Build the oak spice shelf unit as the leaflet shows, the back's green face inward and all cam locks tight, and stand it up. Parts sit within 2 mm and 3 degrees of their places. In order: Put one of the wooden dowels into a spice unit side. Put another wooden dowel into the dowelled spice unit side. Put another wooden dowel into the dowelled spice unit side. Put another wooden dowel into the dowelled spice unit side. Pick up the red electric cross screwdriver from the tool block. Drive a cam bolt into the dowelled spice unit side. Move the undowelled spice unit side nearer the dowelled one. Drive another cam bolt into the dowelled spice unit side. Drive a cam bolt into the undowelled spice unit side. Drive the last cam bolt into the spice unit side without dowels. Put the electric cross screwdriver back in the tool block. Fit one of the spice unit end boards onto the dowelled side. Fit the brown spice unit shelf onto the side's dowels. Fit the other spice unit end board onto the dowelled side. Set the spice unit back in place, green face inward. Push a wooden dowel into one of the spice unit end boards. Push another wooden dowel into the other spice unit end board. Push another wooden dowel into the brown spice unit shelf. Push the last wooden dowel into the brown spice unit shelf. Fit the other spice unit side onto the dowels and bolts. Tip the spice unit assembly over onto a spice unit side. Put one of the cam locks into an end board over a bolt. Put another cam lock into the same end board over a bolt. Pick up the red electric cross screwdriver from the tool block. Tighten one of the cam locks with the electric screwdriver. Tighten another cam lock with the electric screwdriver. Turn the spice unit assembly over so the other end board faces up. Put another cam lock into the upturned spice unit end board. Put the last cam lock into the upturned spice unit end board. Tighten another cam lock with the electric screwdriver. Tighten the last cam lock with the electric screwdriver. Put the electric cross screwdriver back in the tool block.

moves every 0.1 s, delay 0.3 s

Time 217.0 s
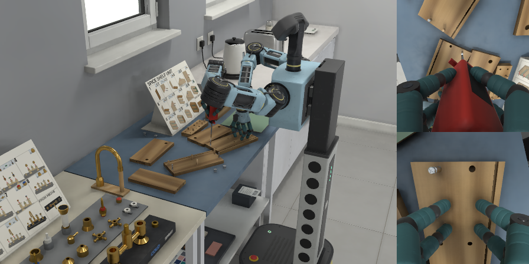C525 R552754774500600500562500422030t519477631i519524631m481523631r481477631e572669842 L516709746496598519411488543016t521516629i519485629m481484629r481519631e516653660

Rt499500500 L501503501
Rm500501500
hold
Ri500499500m500502500r500501501
hold
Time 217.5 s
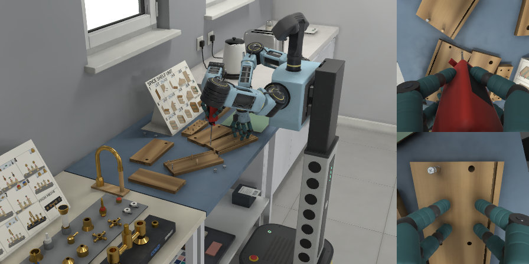C525 R552754774500600500562500422030t519477631i519523631m481522631r481477631e572669842 L516711746495598519411487543016t521516629i519485629m481484629r481519631e516654660

hold
hold
Rm500499500
hold
Rr500499500
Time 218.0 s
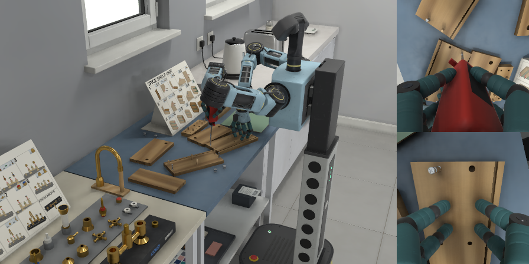C525 R552754774500600500562500421031t518477631i519523631m481524631r481478631e572669842 L516711746495598519411487543016t521516629i519485629m481484629r481519631e516654660

hold
hold
hold
Rm500501500 L500500502499500500500
L500499504498500499500
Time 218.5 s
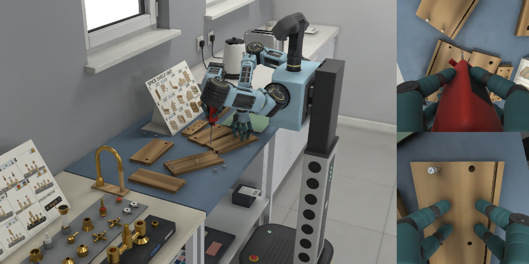C525 R552754774500600500562500422030t518477631i519523631m481523631r481477631e572669842 L516711746495598519411487543016t521516629i519485629m481484629r481519631e516654660

L499499507496500499500
L499498509495500499500
Rt501501500 L498498510495500499500
L498499511494500498500e495490521
Rr500499500 L498499511494500498500e495490522
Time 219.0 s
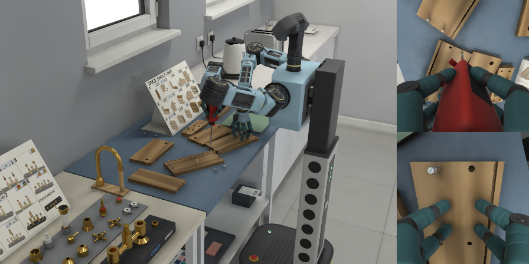C525 R552754774500600500562500422030t518477631i519523631m481523631r481477631e572669842 L515711748496599516411490544016t521516629i519485629m481484629r481519631e515653662

L498499510494500499500
Ri500498500 L499499509495500499500
Rr500498501 L499500507
Rm500501501 L500500505498500500500
hold
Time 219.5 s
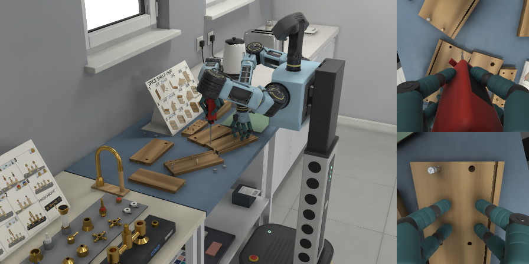C525 R552754774500600500562500422030t519477631i519523631m481523631r481477631e572669842 L514711752499600507410496544016t521516629i519485629m481484629r481519631e512649671

Rt500499501
hold
Lt498476488i500538474m500537475r500459474
Rt499499500
hold
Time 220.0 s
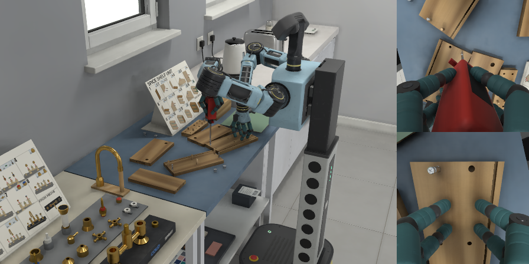C525 R552754774500600500562500422029t519477631i519523631m481523631r481477631e572669842 L514711753499600504410497544016t521516629i519485629m481484629r481519631e512648675

hold
Ri500501500 L501500500
hold
Rt500499500 L501501500
Rr500498500 L501502500
Ri500501500 L501503500
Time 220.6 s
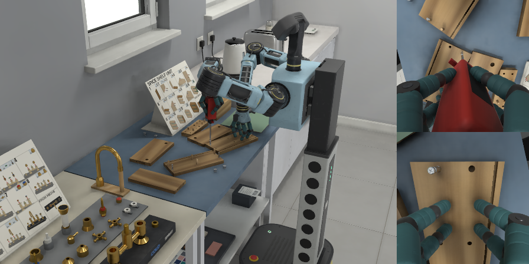C525 R552754774500600500562500422028t518477631i519522631m481523631r481477631e572669842 L514711753499600504410497544015t521516628i519485629m481485629r481519631e512648675

hold
Ri500502500m500502500 L501504500
hold
hold
L500505500
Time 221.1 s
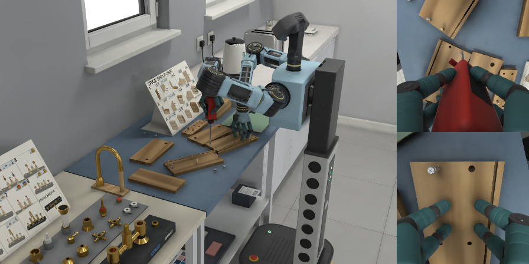C525 R552754774500600500562500422029t518477631i519522631m481523631r481476631e572669842 L514711753499600504410497544015t521516628i519485629m481485629r481519631e512648675

hold
Ri500502501
L501505500
Rt501499501
hold
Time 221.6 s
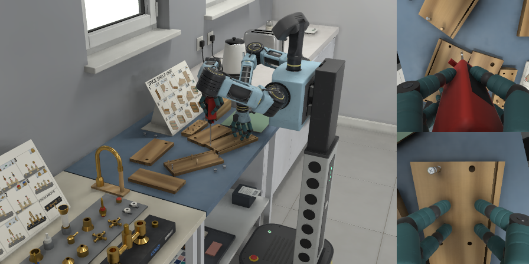C525 R552754774500600500562500422029t518477631i519522631m481523631r481477631e572669842 L514711753499600505410497544015t521516628i519485629m481485629r481519631e512648675

Ri500503501m500501501r500499501
hold
Rm500501501
hold
hold
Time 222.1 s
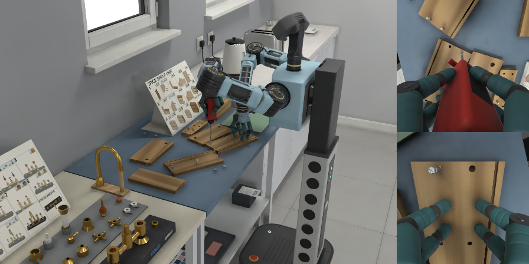C525 R552754774500600500562500422029t519477631i519523631m481523631r481476631e572669842 L514711753499600505410497544015t521516628i519485629m481485629r481519631e512648675

hold
Rt500498500
hold
hold
L500504500
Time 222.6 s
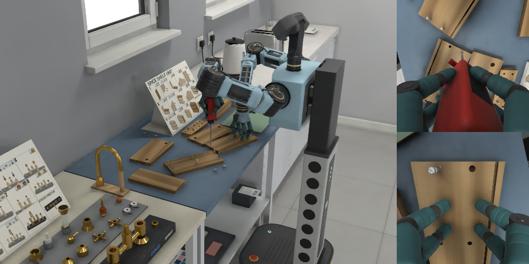C525 R552754774500600500562500422030t519477631i519523631m481523631r481476631e572669842 L514711753499600505410497544015t521516628i519485629m481485629r481519631e512648675

L500505500
hold
Rr500501500 L501506500
Rt499500500r500501500 L501507500
hold
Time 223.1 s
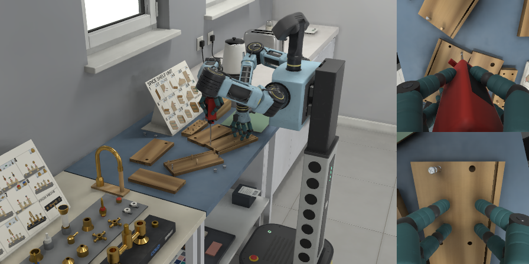C525 R552754774500600500562500422031t519476631i519523631m481523631r481476631e572669842 L514712753499600505410497544015t521516628i519485629m481485629r481520631e511648675

L500508499
Rt500501500 L500508499
L500508499
L500509500t497476488i500537476r500459473
hold
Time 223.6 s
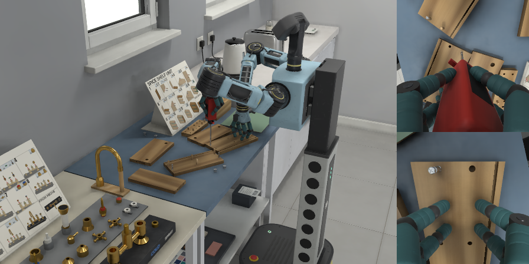C525 R552754774500600500562500422031t518476631i519523631m481523631r481477631e572669842 L514712753499600505410497544015t521516628i519485629m481485629r481520631e511649675

L501509500
L501510499
hold
hold
L500509500
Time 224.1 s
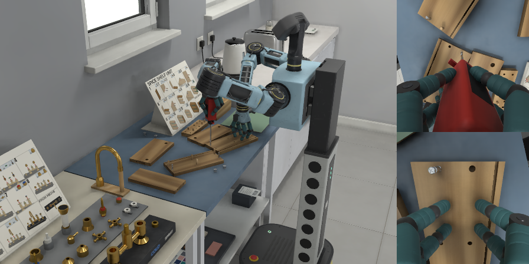C525 R552754774500600500562500422030t518477631i519523631m481523631r481477631e572669842 L514712753499600505410497543015t521516628i519485629m481485629r481520631e511649675

hold
Rt501501500r500501499
hold
Rm500501500
hold
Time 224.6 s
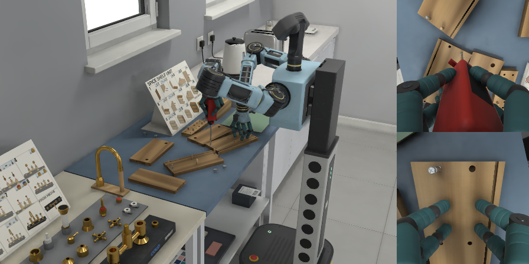C525 R552754774500600500562500422030t518477631i519523631m481523631r481477631e572669842 L514713753498600505410497543015t521516628i519485629m481485629r481520631e511649675

Rm500500501r500499500
Rr500499501
hold
hold
L500501499
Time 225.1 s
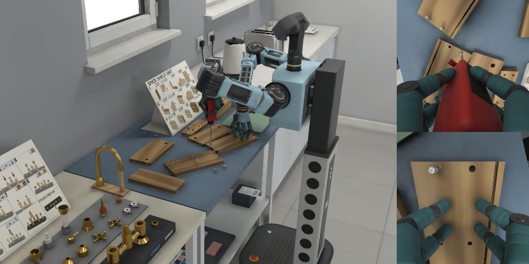C525 R552754774500600500562500422030t519477631i519523631m481523631r481477630e572669842 L514713753499600505410497543015t521516628i519484629m481485629r481520631e511649675

Rt499500500m500501500 L500495499
L500486500
L501478500
L502475500500501500500
Ri500501500 L502477500
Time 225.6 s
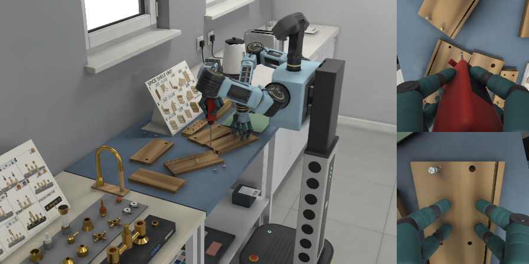C525 R552754774500600500562500422030t519477631i519524631m481523631r481477631e572669842 L514712753499600504410497544015t521516629i519485629m481485629r481519631e511649675

L501485500
Rm500499500
Ri500500501
hold
hold
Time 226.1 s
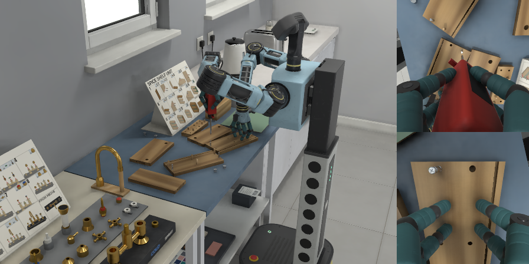C525 R552754774500600500562500422030t518477631i519524631m481524631r481477631e572669842 L514704753499600504411497545015t521516629i519485629m481485629r481519631e513647675

R501497500 L501490500
R501489500t501499500 L501480500
R501478500 L501466500e507487501
R502469500i500499499 L502458500
R502457500 L503459500
R502447500t500501500 L502467500
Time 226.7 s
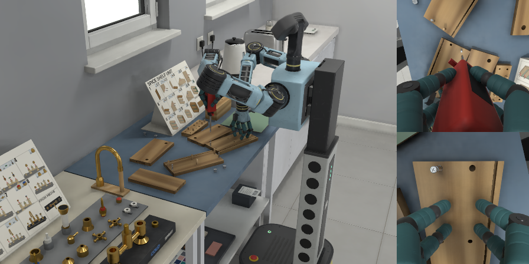C525 R551752774500600500562500421031t519477631i519524632m481523631r481477631e572669842 L513700753499600504411497545015t521516629i519485629m481485629r481519631e513646674

R501438500 L501480500
R501434500
R501432500e515470502
R501431500e515471501
R501431499e514472498 L502499500
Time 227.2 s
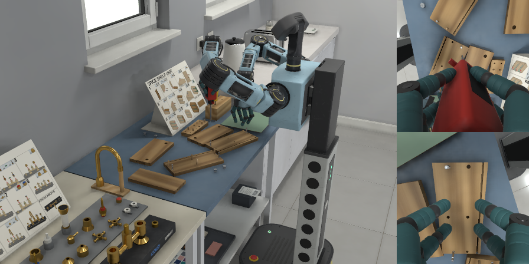C525 R552731775499600500562501421030t519477631i519523631m481523631r481477631e576660844 L514687753499600504411497545015t521516629i519485629m481485629r481519631e516641675

R501432499
R502436499
R502443500
R502455500
R501468500
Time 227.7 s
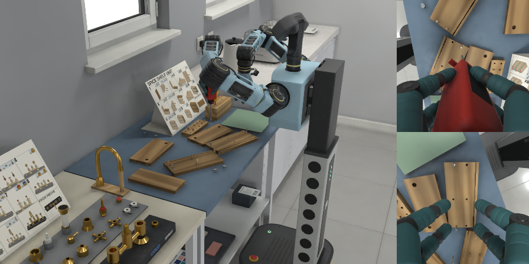C525 R552702775499600500562501421029t519477631i519523631m481523631r481477631e583648844 L514686753499600504411497545015t521516629i519485629m481485629r481519631e516641675

R501482499
hold
hold
R501499500
hold
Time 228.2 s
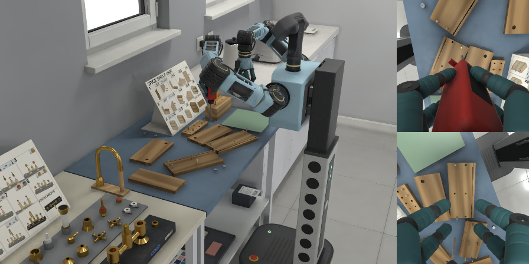C525 R552687774500600500562500421029t519477631i519523631m481523631r481477631e585642842 L514686753499600504411497545015t521516629i519485629m481485629r481519631e516641675

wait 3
L502498500
hold
hold
B500500497
B501500490
B503501479
B505502467
B506502456
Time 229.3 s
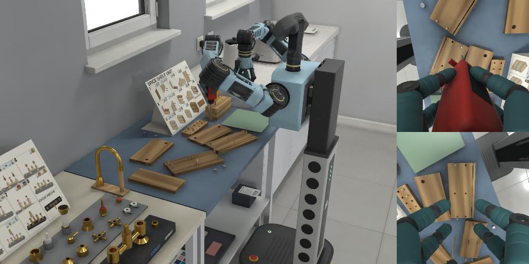C525 R552686775500600500561500421029t519477631i519523631m481523631r481477631e586641842 L514686754499600504411497545015t521516629i519485629m481485629r481519631e516641675

B507502447
B508502438
B509502431
B509503426
B510503423
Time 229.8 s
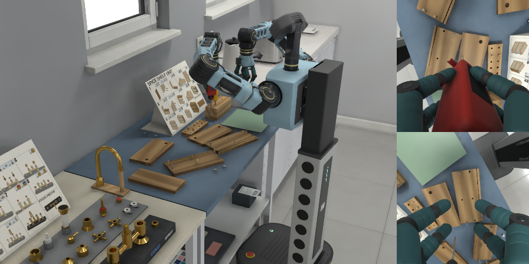C525 R555686784500600500549500413029t519477631i519523631m481523631r481477631e597641845 L514686769500600504419497558015t521516629i519485629m481485629r481519631e506641689

B510503420
B510503420
B510503422
B510502425
B509502430
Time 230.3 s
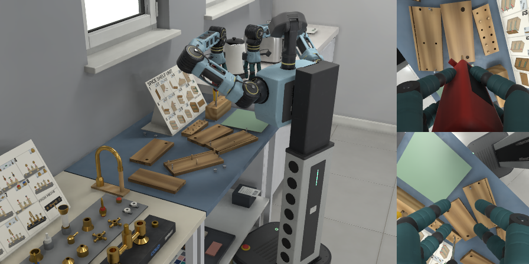C525 R565686800500600500523500403029t519477631i519523631m481523631r481477631e622641847 L522686797501600504438497578015t521516629i519485629m481485629r481519631e492641722

B508502436
B507502444
B506502454
B505502464
B503501475
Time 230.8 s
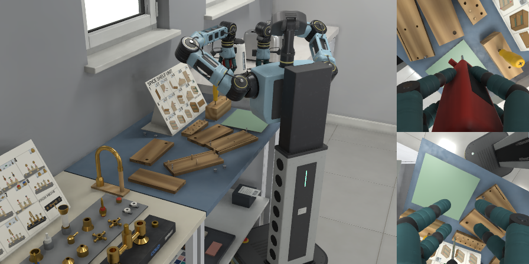C525 R579686812500600500497500400029t519477631i519523631m481523631r481477631e646641842 L536686820502600504460497592015t521516629i519485629m481485629r481519631e487641756

B502501486
hold
hold
hold
hold
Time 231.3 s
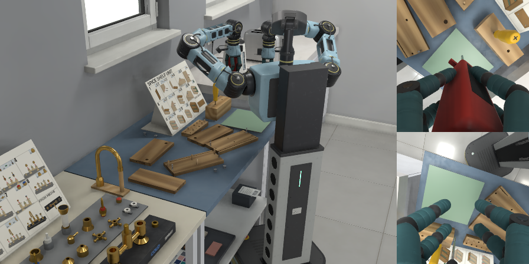C525 R584686815500600500487500401029t519477631i519523631m481523631r481477631e656641838 L543686828502600503470497595015t521516629i519485629m481485629r481519631e488641772

hold
L500499503500505500500
L498500508500511500500
L496501516500519500500
L494503523500526500500
L492504529500533500500
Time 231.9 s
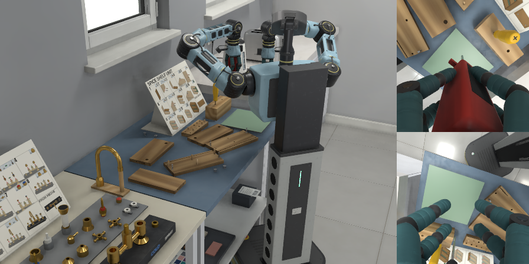C525 R584686815500600500487500401029t519477631i519523631m481523631r481477631e656641838 L543686828503600503471497596015t521516629i519485629m481485629r481519631e488641772

L491504532501537500500
L491504534501539500500
L491504534501540500500
L491505535501540500500e514509523
L491505535501540500500e515508521
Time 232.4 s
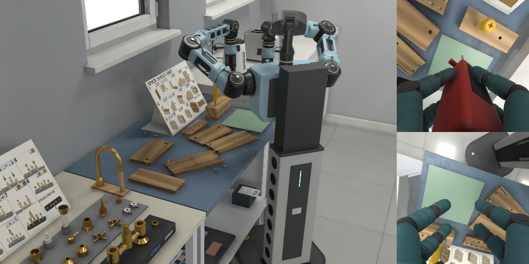C525 R584686815500600500487500401029t519477631i519523631m481523631r481477631e656641838 L540688838504600501509498600015t521516629i519485629m481485629r481519631e490645779

L491504535502540500500
L491504535502540501500
L491504534501540501500
L492504534501539501500
L493505530501535500500
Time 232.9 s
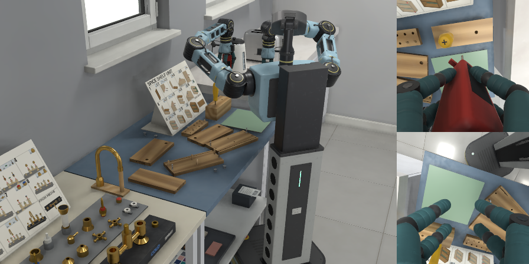C525 R584686815500600500487500401029t519477631i519523631m481523631r481477631e656641838 L535690853505600499563498578015t521516629i519485629m481485629r481519631e495649788

L494505525501529500500
L496508516501520500500
L498512508501511500500
L499515502
L500515500
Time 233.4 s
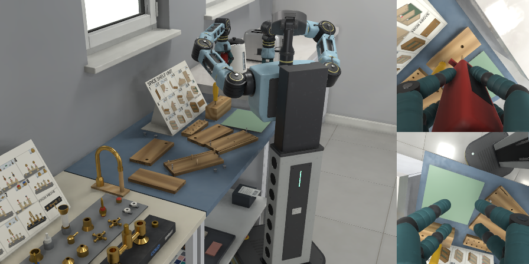C525 R584686815500600500487500401029t519477631i519523631m481523631r481477631e656641838 L531693867504600497594497534015t521516629i519485629m481485629r481519631e505653798

L500510499
hold
hold
hold
L501503498
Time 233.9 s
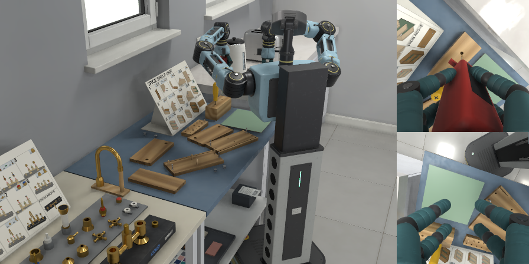C525 R584686815500600500487500401029t519477631i519523631m481523631r481477631e656641838 L531699870504600497597497525015t521516629i519485629m481485629r481519631e505656799

L501508498501500501500
L501511497
L501511497
L501509498
L501507498t497475487r500459474
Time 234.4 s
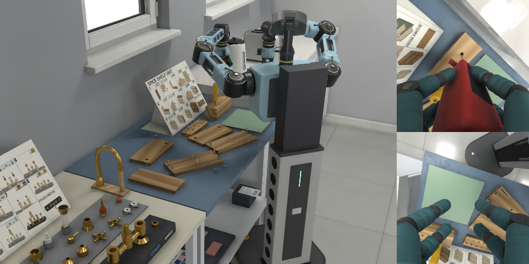C525 R584686815500600500487500401029t519477631i519523631m481523631r481477631e656641838 L531701870503600498597497525015t521516629i519485629m481485629r481519631e504657799

L500505499
L500504498
hold
L501501498
hold
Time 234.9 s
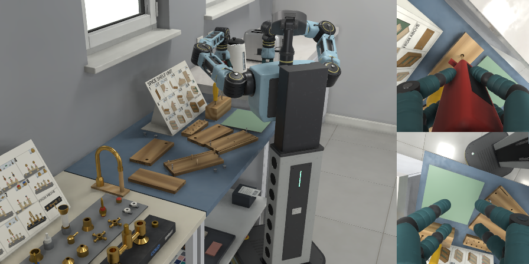C525 R584686815500600500487500401029t519477631i519523631m481523631r481477631e656641838 L531705870503600498597498525015t521516629i519485629m481485629r481519631e503658799

hold
hold
L501506499
L500515499
L500525499
L500529499
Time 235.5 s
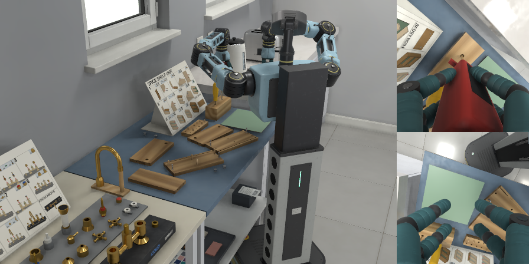C525 R584686815500600500487500401029t519477631i519523631m481523631r481477631e656641838 L531706869503600498597498525015t521516629i519485629m481485629r481519631e503659799

L500527498
L501521498
L501515498
L501511499
L500506499
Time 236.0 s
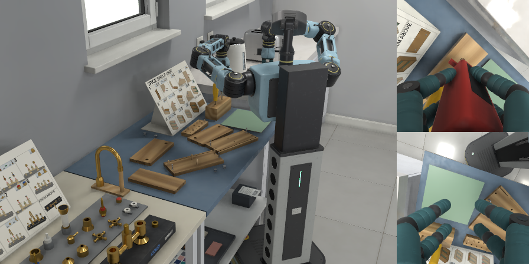C525 R584686815500600500487500401029t519477631i519523631m481523631r481477631e656641838 L531716870503600498597498525015t521516629i519485629m481485629r481519631e501663799

hold
hold
hold
L501500499t499487495i500521491m500521491r500477491
Lt500501500i500501500m500501500r500501500
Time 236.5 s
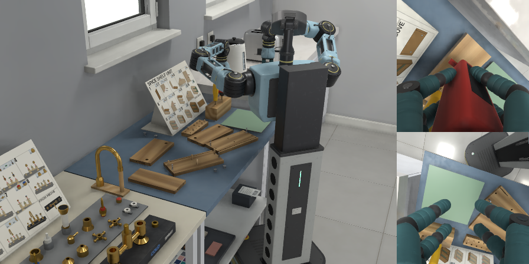C525 R584686815500600500487500401029t519477631i519523631m481523631r481477631e656641838 L531721870503600498597498525015t521516629i519485629m481485629r481519631e501665799

Lt500502500i500498500m500498500r500502500
Lt499504500i500496500m500496500r500504500
Lt499511501i500488501m500488501r500510500
L500500499t498527501i500472500m500472500r500524499
Lt497527501i500472500m500470500r500523499
Lt498515501i500483500m500483500r500514500
Lt499503500i500495500m500495500r500504500
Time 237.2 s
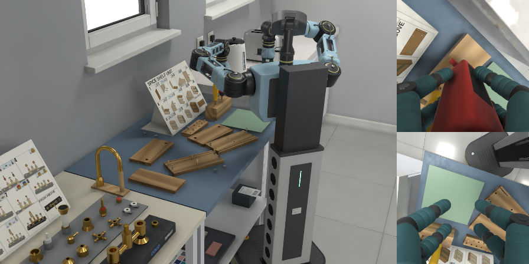C525 R584686815500600500487500401029t519477631i519523631m481523631r481477631e656641838 L531722870503600498597498525032t521524630i519477630m481477630r481527631e501665799

hold
L501495499t500498500
L501488499
L501475499
L500461499e506482499
L500451498e508477498
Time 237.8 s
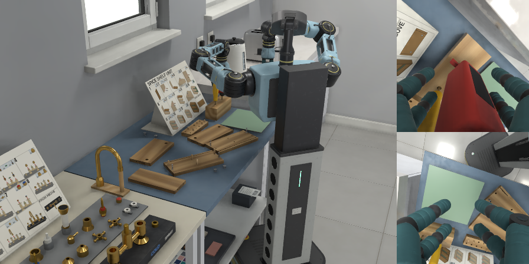C525 R584686815500600500487500401029t519477631i519523631m481523631r481477631e656641838 L531721870503600498597498525071t519544631i519457630m481456631r481544631e501665799

L501447498
L501452498
L501462499
L501475499
hold
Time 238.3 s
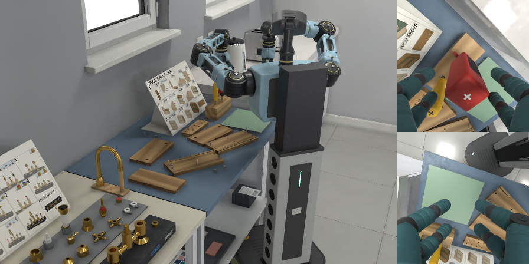C525 R584686815500600500487500401029t519477631i519523631m481523631r481477631e656641838 L531706869503600498597497525070t519543631i519457631m481457631r481544631e503658799

hold
hold
hold
B498502504
B493509517
